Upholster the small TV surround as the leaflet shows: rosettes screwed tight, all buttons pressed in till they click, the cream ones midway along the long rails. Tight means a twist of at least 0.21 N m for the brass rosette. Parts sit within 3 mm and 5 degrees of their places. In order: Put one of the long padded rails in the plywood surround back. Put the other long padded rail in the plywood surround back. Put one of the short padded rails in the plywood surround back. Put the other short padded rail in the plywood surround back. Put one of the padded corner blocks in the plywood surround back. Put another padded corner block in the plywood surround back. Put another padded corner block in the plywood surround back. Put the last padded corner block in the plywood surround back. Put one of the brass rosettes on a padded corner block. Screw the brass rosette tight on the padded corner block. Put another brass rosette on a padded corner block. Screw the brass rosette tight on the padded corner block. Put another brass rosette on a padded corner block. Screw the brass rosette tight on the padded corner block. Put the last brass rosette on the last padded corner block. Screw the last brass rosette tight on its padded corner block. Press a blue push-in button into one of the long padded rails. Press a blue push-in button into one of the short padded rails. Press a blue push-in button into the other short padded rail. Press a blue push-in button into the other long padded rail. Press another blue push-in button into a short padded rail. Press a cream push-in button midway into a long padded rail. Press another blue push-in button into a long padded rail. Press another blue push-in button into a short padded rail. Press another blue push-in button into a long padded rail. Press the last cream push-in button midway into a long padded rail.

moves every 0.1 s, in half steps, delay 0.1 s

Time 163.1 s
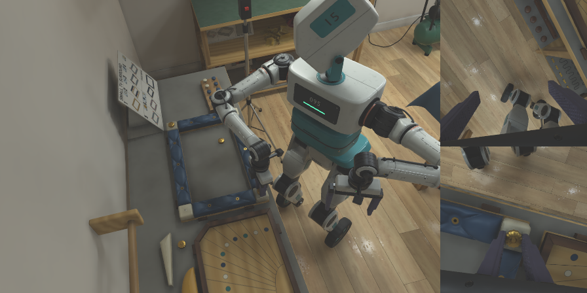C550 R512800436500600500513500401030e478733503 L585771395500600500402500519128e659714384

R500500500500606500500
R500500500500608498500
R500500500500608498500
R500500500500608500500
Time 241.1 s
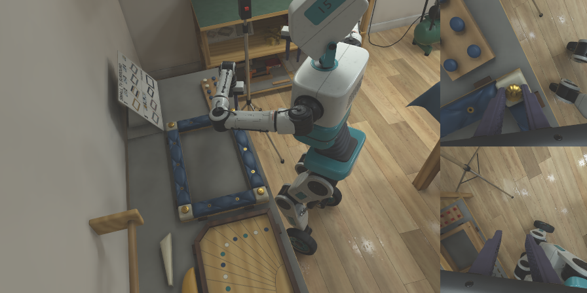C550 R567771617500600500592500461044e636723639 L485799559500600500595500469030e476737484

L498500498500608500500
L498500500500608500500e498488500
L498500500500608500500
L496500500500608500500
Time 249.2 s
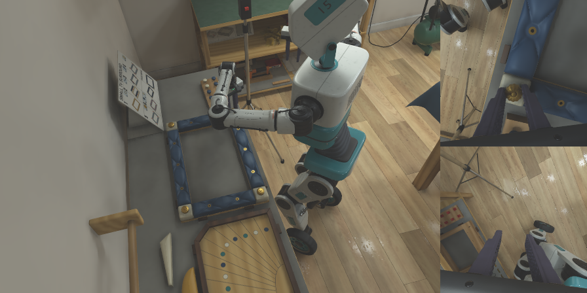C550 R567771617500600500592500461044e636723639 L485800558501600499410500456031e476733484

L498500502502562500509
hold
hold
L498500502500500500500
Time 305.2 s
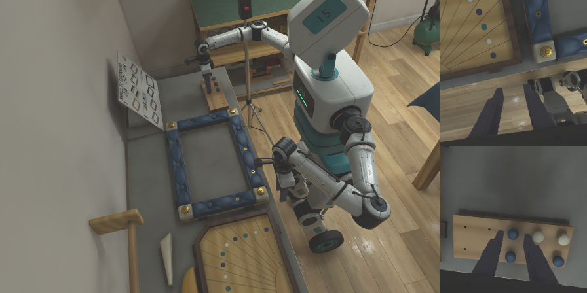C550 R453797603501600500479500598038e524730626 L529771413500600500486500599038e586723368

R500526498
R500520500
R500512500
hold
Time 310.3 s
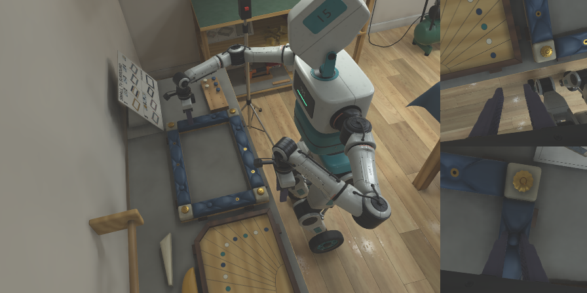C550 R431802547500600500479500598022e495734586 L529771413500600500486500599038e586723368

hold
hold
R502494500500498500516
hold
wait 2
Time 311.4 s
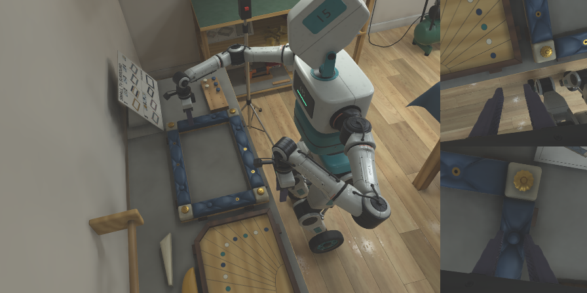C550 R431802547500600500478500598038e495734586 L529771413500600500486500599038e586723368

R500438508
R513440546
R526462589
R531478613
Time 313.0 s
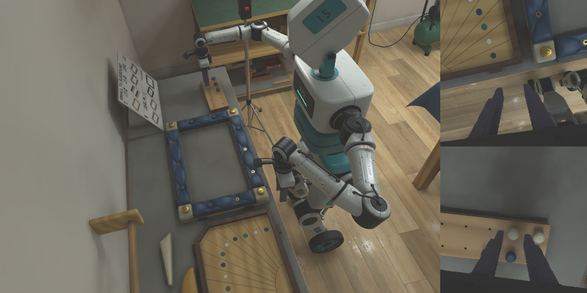C550 R450797615500600499478501598038e524730626 L529771413500600500486500599038e586723368

hold
hold
R500512498
R498524498502502500500
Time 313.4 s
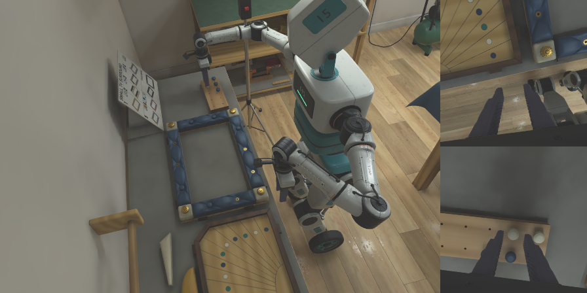C550 R450797615500600500478500598038e524730626 L529771413500600500486500599038e586723368

R498526498
R500522500500500500500
hold
hold
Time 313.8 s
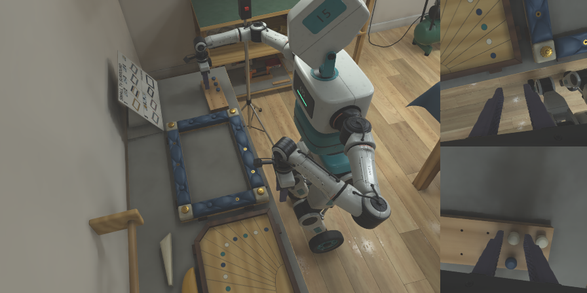C550 R450802615500600500478500598038e524732626 L529771413500600500486500599038e586723368

hold
R500500500500500500462
hold
hold
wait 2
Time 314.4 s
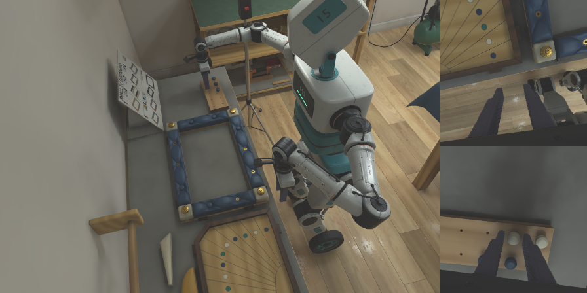C550 R450802615500600500478500598023e524732626 L529771413500600500486500599038e586723368

hold
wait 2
R500466500
R502432496e498476502
R510416478500492500500
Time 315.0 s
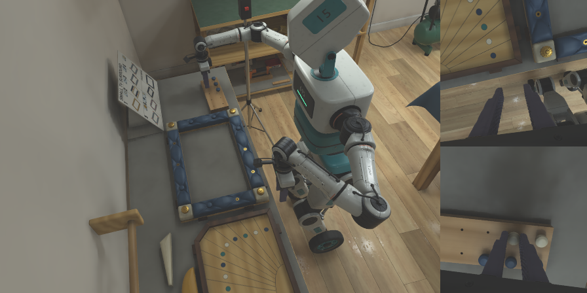C550 R449797615500600500478500598022e524729626 L529771413500600500486500599038e586723368

R521420456500482500500
R532446425500470498500
R542476401500462498500
R545490387500456498500
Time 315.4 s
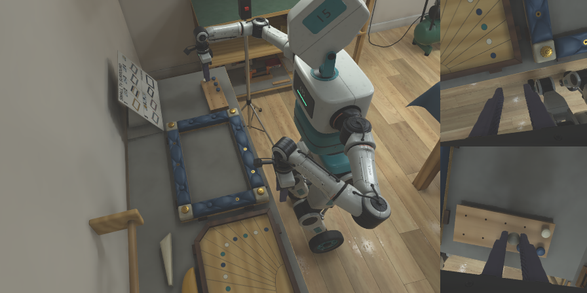C550 R455783602499600501462499593022e525727627 L529771413500600500486500599038e586723368

R549492383498454498500
R551494379498454498500
R551496379498454498500e470496479
R551500379498452498500
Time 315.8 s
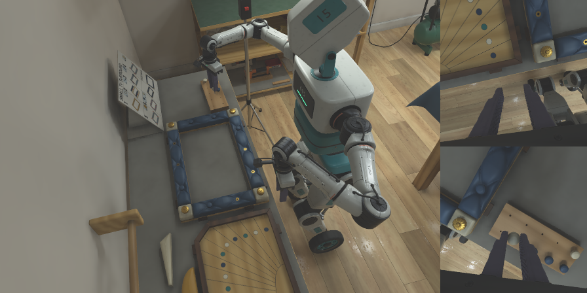C550 R466781577499600501433499574022e521726624 L529771413500600500486500599038e586723368

R551502379498452498500
R549506379500454498500
R549508381498454498500
R551510381498454500500
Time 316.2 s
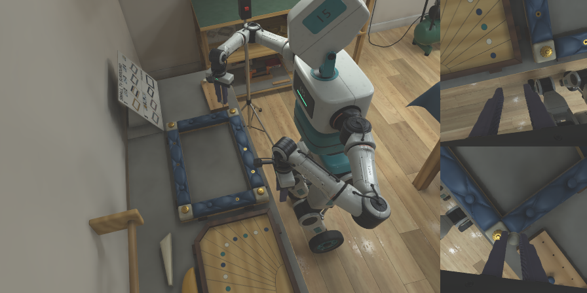C550 R476782550500600501411499546022e510728614 L529771413500600500486500599038e586723368

R551510381498454500500
R549510381500454498500e444500411
R547512383498454498500e450496403
R547514385498456500500e460504403
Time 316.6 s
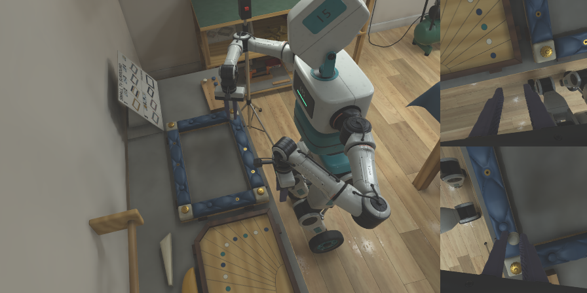C550 R487784524500600501401500512022e498728594 L529771413500600499486501599038e586724368

R548514391498458500500 Le500498500
R538510409498464500500
R529510433498474500500
R513502464498486500500
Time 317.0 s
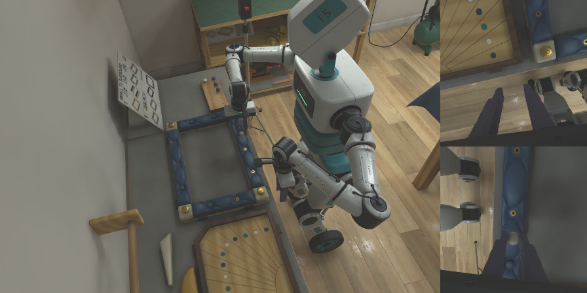C550 R496787504500600501401500484022e493730578 L529771413500600500486500599038e586724368

R504502490
hold
hold
R502518492
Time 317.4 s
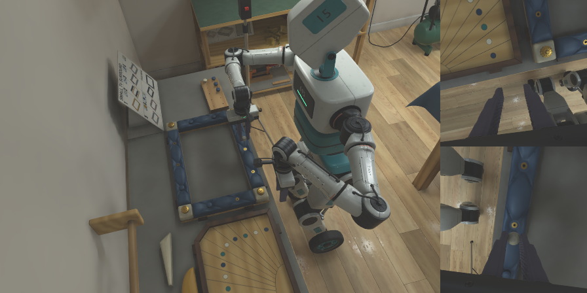C550 R498787499500600500402500478022e492730573 L529771413500600500486500599038e586724368

R502534484
R502534488
R500528496
R500528500
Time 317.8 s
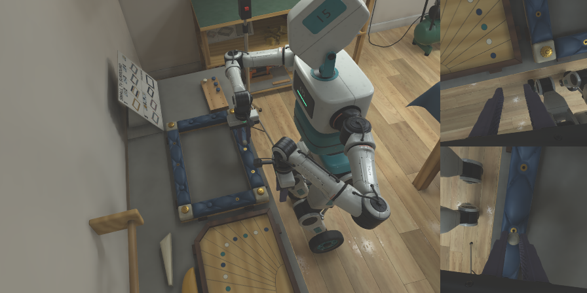C550 R498793497500600500402500478022e492733571 L529771413500600500486500599038e586724368

R500534502
R500536500
R500532500
R500528500
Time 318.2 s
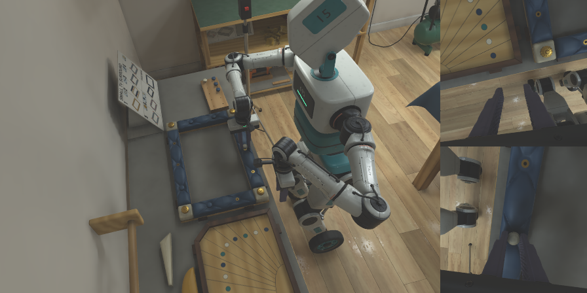C550 R498800497500600500402500478022e492736572 L529771413500600500486500599038e586724368

R500522500
hold
R500516502500500500500
hold
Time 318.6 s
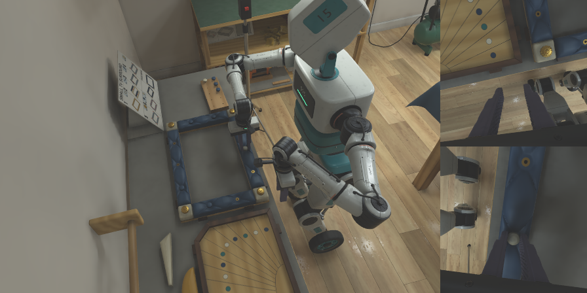C550 R498802497500600500402500478022e493738572 L530771413500600500486500599038e586724368

hold
R500506502
R500498502
R500496502
hold
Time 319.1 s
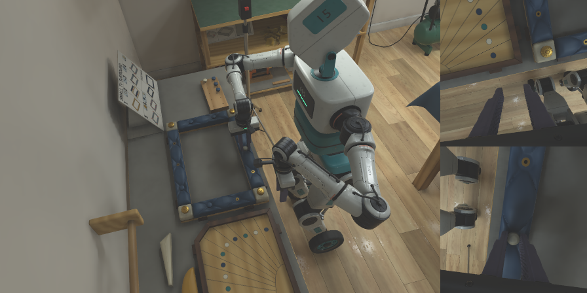C550 R498802497500600500402500478022e493738572 L529771413500600500486500599038e586724368

hold
hold
R500496502500500500516
hold
hold
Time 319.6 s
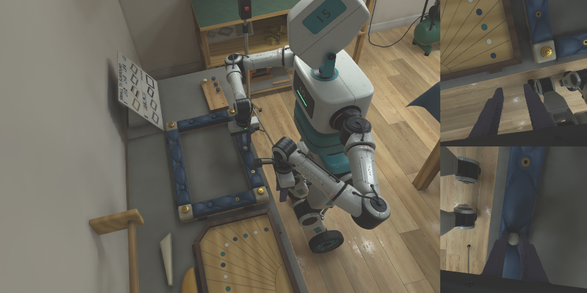C550 R498802497500600500402500478033e493738573 L529771413500600500486500599038e586724368

R500496500
hold
hold
hold
R500478500
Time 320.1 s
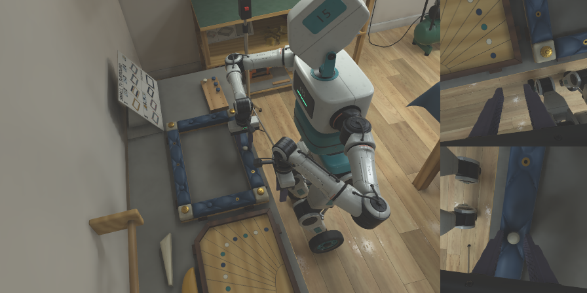C550 R498802497500600500402500478038e493738572 L529771413500600500486500599038e586724368

R500456500
R500452500
R500460500
R500476500
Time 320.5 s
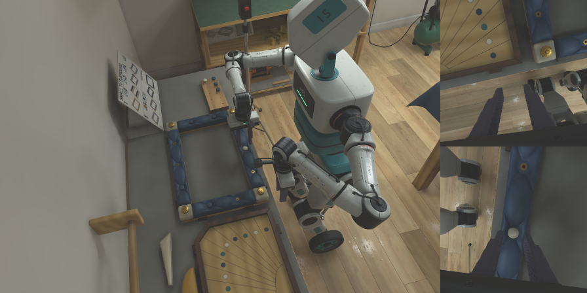C550 R498792497500600499402499478038e492733572 L529771413500600500486500599038e586724368

hold
hold
hold
B500500503
B500500513
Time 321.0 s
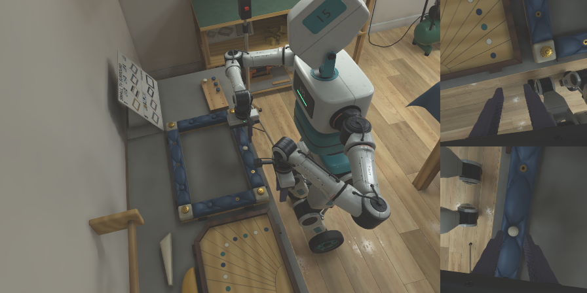C550 R498791497500600500402500478038e492732572 L529771413500600500486500599038e586724368

B500500528
L502500498 B500500542
B500500553
R500500498 B500500562
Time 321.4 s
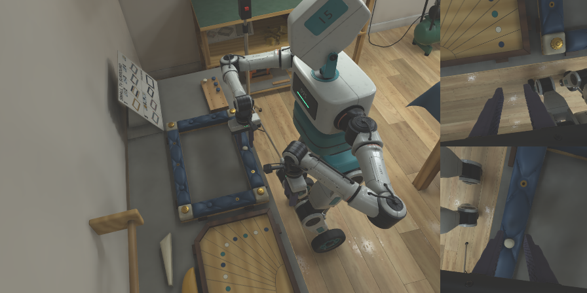C550 R500791486500600500406500467038e485732559 L541771406500600500474500597038e603724368

B500500568
B500500571
L502500500 B500500571
B500500567
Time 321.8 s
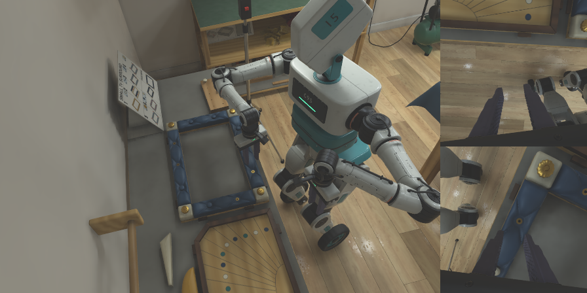C550 R506791468500600500414500450038e478732541 L561771398500600500457500590038e625724371

L500500500 B500500560
B500500551
B500500540
B500500527
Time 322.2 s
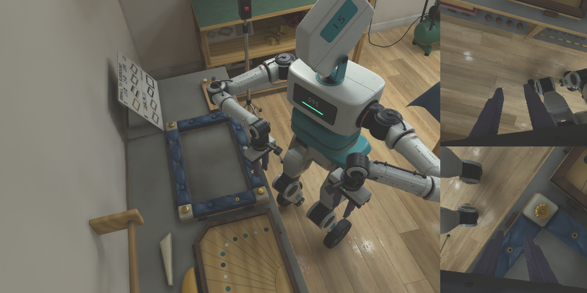C550 R514791452500600500425500434038e473732515 L582771394500600500441500580038e653724381

L497500501 B500500512
R499500502
hold
hold
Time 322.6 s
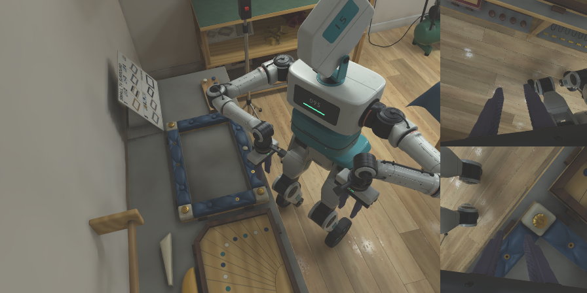C550 R515791451500600500426500433038e473732513 L584771394500600500439500579038e656724382

hold
E494500
E473500
E442500
E413500
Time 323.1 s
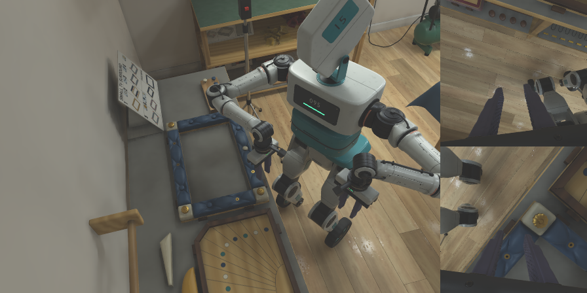C550 R516791451500600499426500433038e473732513 L584771394500600500439500579038e656724382

E398500
E402500
E425500
hold
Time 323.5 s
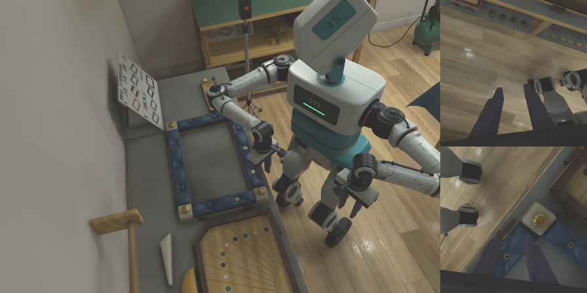C550 R516791451500600500426500433038e473732513 L584771394500600500439500579038e656724382

hold
hold
hold
hold
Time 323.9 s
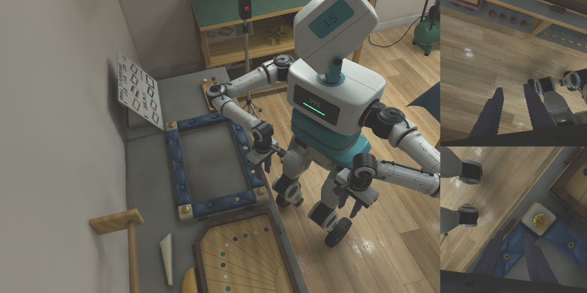C550 R516791451500600500426500433038e473732513 L584771394500600500439500579038e656724382

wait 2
R484500529500504500500
R469500561500506500500
R455500588500508500500
R448500603500510500500
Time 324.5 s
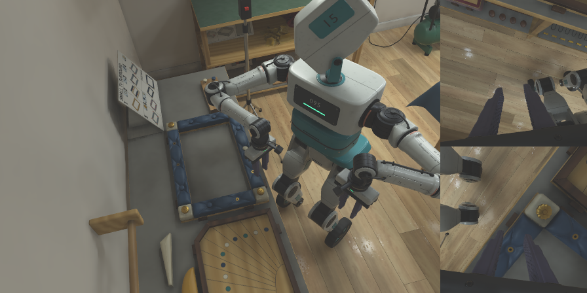C550 R511791460500600499424499435038e469733526 L584771394500600500439500579038e656724382

R447500611502510500500
R447500613502510500500
R447500615502512500500
R449502615502512500500
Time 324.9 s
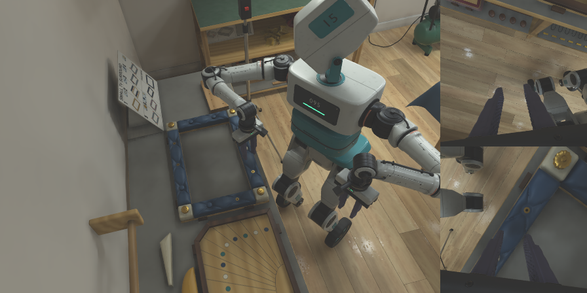C550 R499791484500600499419499442038e468732557 L584771394500600500439500579038e656724382

R451502614502512500500
R452500616502512500500
R452500616502510500500
R454500618502510500500
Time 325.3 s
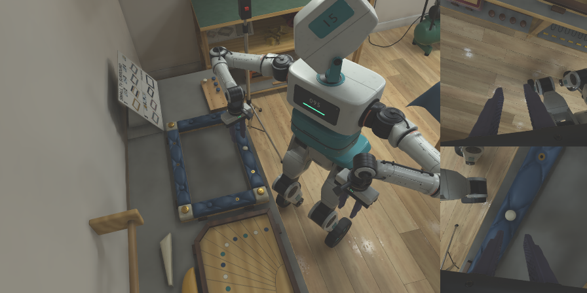C550 R489791510500600499414499449038e481728589 L584771394500600500439500579038e656724382

R456500618502512500500
R460500618502512500500e604474592
R462500618502512502500e604478572
R462500620502512502500e605482561
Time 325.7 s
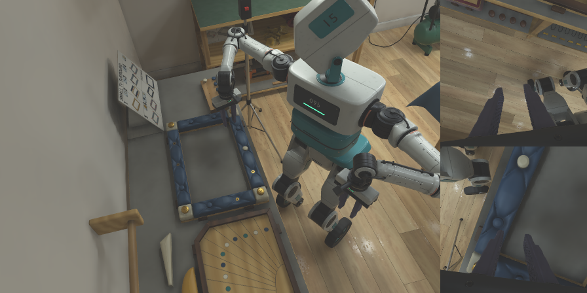C550 R479791536500600499410500457038e505721610 L584771394500600500439500579038e656724382

R466500621502512500500
R470500621502512500500
R476500622502512500500
R478500622502512500500e574494518
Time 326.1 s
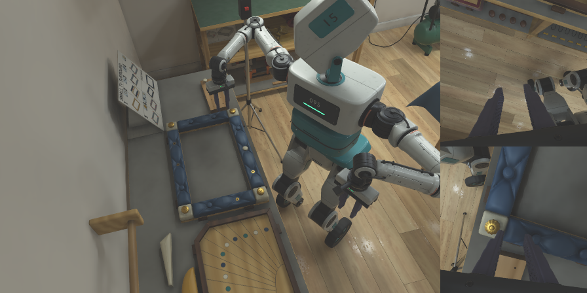C550 R472791562500600499406500465038e526717618 L584771394500600500439500579038e656723382

R478500624502510502500e565500513
R480500624502510502500e549498506
R480500620502512500500e532496503
R481506612502512500500e522498502
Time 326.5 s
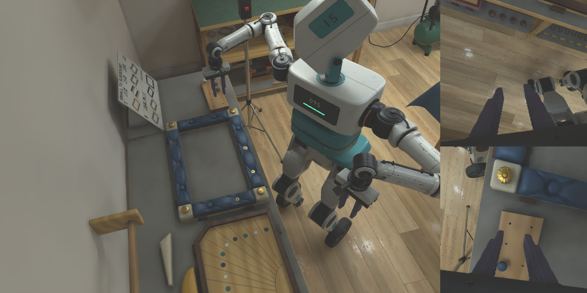C550 R468791590500600499404500473038e537717620 L584771394500600500439500579038e656724382

R485522582e508504501
R492536547502504502500e498508500
R494526521e498506500
hold
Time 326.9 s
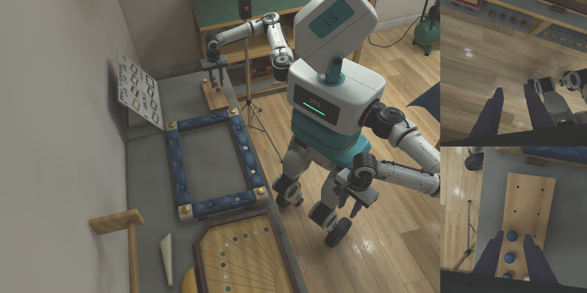C550 R466796605500600499402500478038e539718620 L584771394500600500439500579038e656724382

R500500500502500500500
hold
R500502498
R502514500
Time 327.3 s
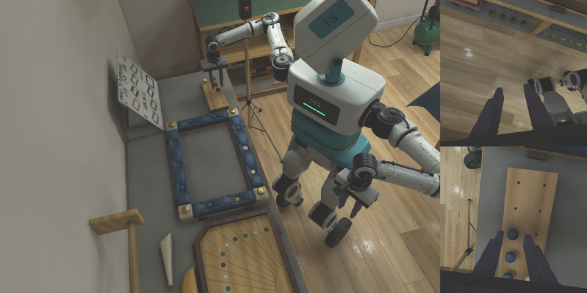C550 R465797606500600500402500478038e538718620 L584771394500600500439500579038e656724382

R504524502
R502524500
R500520500
R500512500
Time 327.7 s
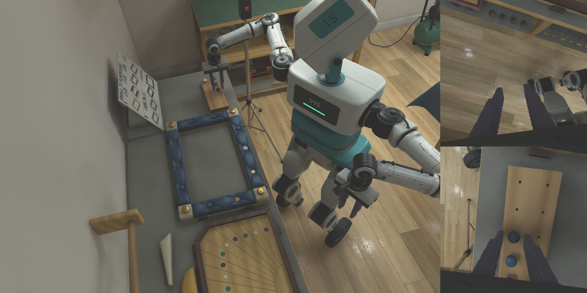C550 R466801606500600500402500478038e538719620 L584771394500600500439500579038e656724382

hold
hold
R500498500500500500462
hold
R500500500
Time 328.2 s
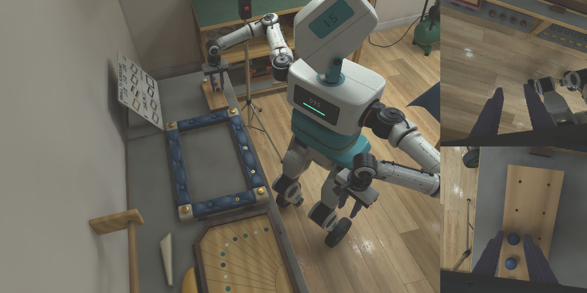C550 R466802606500600500402500478038e538719620 L584771394500600500439500579038e656724382

hold
hold
hold
hold
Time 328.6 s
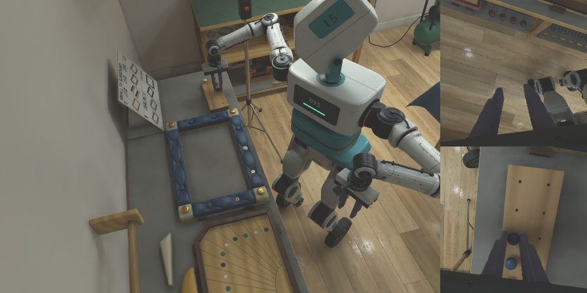C550 R466802606500600500402500478022e538719620 L584771394500600500439500579038e656724382

hold
R500468500
R500436498e506492500
R502422480e506490500
R504426455e498486498
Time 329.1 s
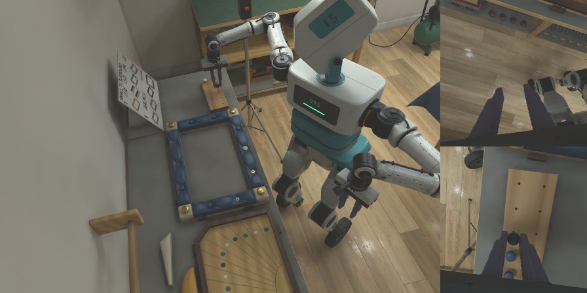C550 R466791604500600500402500478022e539717620 L584771394500600500439500579038e656724382

R510452423e486490497
R511484393e470498497
R514500380e459500495
R514502378e447504492
